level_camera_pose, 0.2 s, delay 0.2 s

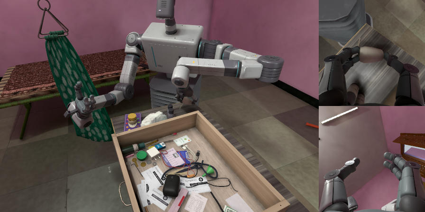R -298 364 611, 36 -86 -35, 57 50 -65, 56, tips 0 -37 146, 12 36 146, -12 36 147. L 146 605 886, 24 88 41, 86 0 -50, 52, tips 0 35 145, 12 -34 147, -12 -34 146. Camera 673, -2 58 81, 100 3 0
R426591403536414465557550435056t500500500i500500500m500500500 L536651472524588541586500450052t500500500i500500500m500500500

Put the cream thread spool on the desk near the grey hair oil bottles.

R425591403536414465557550435056m500501500 L536661472524588541586500450037t500483496i500513497m500513497
